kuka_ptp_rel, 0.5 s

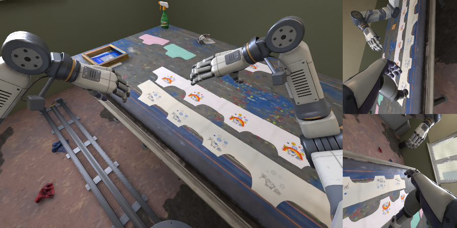R joints 56 35 -25 107 79 -94 -48, 549 -158 240, 39 0 -92, -1 100 0, 96, tips 15 -36 106, 21 130 107, 4 130 109, -13 131 104, -31 125 84. L joints 53 54 -30 121 90 -81 -42, 483 188 230, 39 0 -92, -1 100 0, 50, tips 15 -14 124, 21 -79 125, 4 -79 126, -13 -80 122, -27 -82 110. Torso joints 648. Base. Head 0 49. Camera 128 -1 557, 66 0 -75, 0 -100 0

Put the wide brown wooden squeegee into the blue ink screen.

R: PTP_REL {A1 0.12, A2 -0.15, A3 -0.16, A4 -0.11, A5 -0.13, A6 -0.02, A7 0.05}
L: PTP_REL {A1 -0.15, A2 0.11, A3 0.08, A4 -0.14, A5 0.11, A6 0.08, A7 -0.24}
L: GRIP(50.4)
SET_base({forward -70.4, left -74.4, turn_left 4.21})
